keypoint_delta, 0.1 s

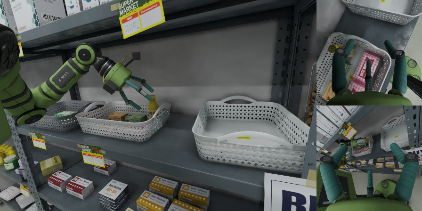R 64 -95 85, 7 22 97, 99 9 -9, 102. L -50 111 529, 72 69 6, 30 -23 -93, 78. Camera 251, -2 25 97, 100 8 0

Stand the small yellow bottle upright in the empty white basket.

R500500500 L483499517502511531464517512
